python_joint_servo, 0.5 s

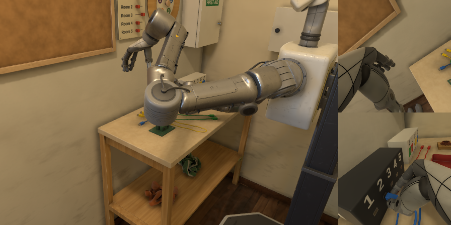R joints 33 8 -37 79 -28 -91 138, 741 -160 877, 68 6 -73, 10 -99 1, 2, tips 17 38 134, 17 64 135, 7 49 67, -11 47 60. L joints 51 68 -22 128 66 -98 57, 596 315 1192, 0 0 -100, -100 0 0, 104, tips 9 10 133, 25 -112 135, 6 -113 135, -11 -113 131. Torso joints 761. Base. Camera -98 1106 1511, 51 -74 -43, -81 -58 5
right.servo_j([0.574, 0.148, -0.643, 1.381, -0.486, -1.597, 2.407])
right.gripper.move(0.002)
right.move_thumb(0.017, 0.038, 0.134)
right.move_index(0.017, 0.064, 0.135)
right.move_middle(0.007, 0.049, 0.067)
right.move_ring(-0.011, 0.047, 0.060)
left.servo_j([0.892, 1.193, -0.386, 2.229, 1.147, -1.716, 0.996])
left.gripper.move(0.104)
left.move_thumb(0.009, 0.010, 0.133)
left.move_index(0.025, -0.112, 0.135)
left.move_middle(0.006, -0.113, 0.135)
left.move_ring(-0.011, -0.113, 0.131)
torso.move(0.761)
base.move(0.000, 0.000, 0.000)

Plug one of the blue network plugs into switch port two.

right.servo_j([0.612, 0.152, -0.650, 1.318, -0.458, -1.569, 2.428])
right.gripper.move(0.000)
right.move_thumb(0.021, 0.075, 0.114)
right.move_index(0.024, 0.027, 0.115)
right.move_middle(0.007, 0.050, 0.067)
left.servo_j([0.894, 1.190, -0.390, 2.223, 1.144, -1.715, 0.993])
